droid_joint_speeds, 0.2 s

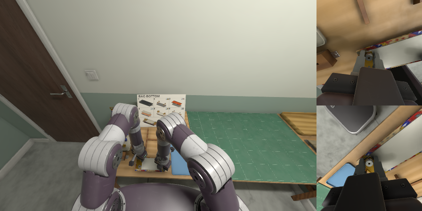R joints -36 39 42 99 -37 0 -77, 300 -17 42, 0 -1 -100, 51 86 -1, 25. L joints -10 41 39 101 39 -1 -60, 354 138 43, 0 1 -100, -51 -86 -1, 25. Torso joints 799. Base. Camera 25 3 880, 72 2 -69, 3 -100 0

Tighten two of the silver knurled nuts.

[0.04, 0.01, 0.00, 0.01, -0.61, -0.05, -0.58, 0.74, 0.01, 0.03, -0.05, 0.02, 0.51, 0.02, 0.62, 0.74, 0.000, 0.000, 0.000, 0.00]
